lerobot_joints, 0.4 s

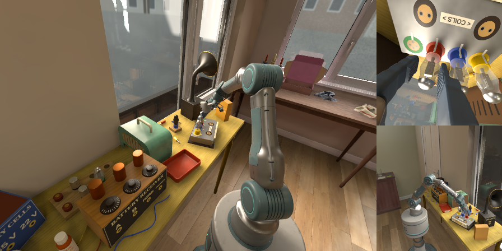R joints 67 33 91 32 49 -85, 370 -550 1069, 44 -2 -90, 5 100 0, 43. Torso joints 224. Base. Camera 227 395 1645, 19 -81 -56, -95 -29 9
{"j1.pos": 67.1, "j2.pos": 33.0, "j3.pos": 90.9, "j4.pos": 32.3, "j5.pos": 48.6, "j6.pos": -84.7, "grip.pos": 47, "t1.pos": 224.4, "forward.pos": 0.0, "left.pos": 0.0, "turn_left.pos": 0.0}

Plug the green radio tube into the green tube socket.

{"j1.pos": 66.1, "j2.pos": 27.4, "j3.pos": 87.6, "j4.pos": 28.5, "j5.pos": 54.9, "j6.pos": -76.1, "grip.pos": 47, "t1.pos": 224.4, "forward.pos": -0.1, "left.pos": 0.0, "turn_left.pos": 0.0}
